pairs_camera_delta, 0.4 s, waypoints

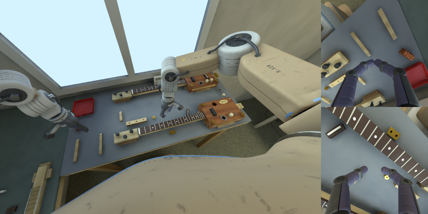R 38 33 648, 1 54 84, -63 65 -42, 32, tips 0 -25 146, 0 24 146. L -389 114 540, 0 54 84, -96 -25 16, 0, tips 0 8 146, 0 -7 147. Base. Head -14 57. Camera 642, 0 -54 -84

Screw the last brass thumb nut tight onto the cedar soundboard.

R: position x=-70 y=+5 z=+8 rotation rx=+0.0 ry=-12.6 rz=-19.2 grip=+1 thumb thumb_x=+0 thumb_y=+0 thumb_z=+0 index index_x=+0 index_y=+0 index_z=+0 | L: position x=+0 y=+0 z=+0 rotation rx=-0.4 ry=+0.4 rz=+0.6 thumb thumb_x=+0 thumb_y=-16 thumb_z=-9 index index_x=+0 index_y=+26 index_z=-16 | base forward=+0 left=+0 turn_left=+0.0 | head pan=+0.1 tilt=+0.0
